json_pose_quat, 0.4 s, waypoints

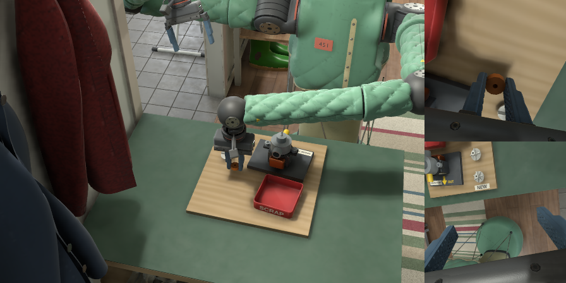R 464 -437 1112, 26 32 -91, 7 -95 -31, 110. L 733 -245 883, 0 1 -100, 0 -100 -1, 24. Base. Camera 1817 29 2052, -69 -22 -69, -26 97 -5
{"right": {"position": [0.464, -0.437, 1.112], "rotation": [0.161, -0.977, -0.011, -0.137], "gripper": 0.110}, "left": {"position": [0.733, -0.245, 0.883], "rotation": [0.003, -1.000, 0.000, 0.001], "gripper": 0.024}, "base": [0.000, 0.000, 0.000]}

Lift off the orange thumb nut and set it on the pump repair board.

{"left": {"position": [0.733, -0.246, 0.850], "rotation": [0.001, -0.998, 0.058, 0.001], "gripper": 0.017}}
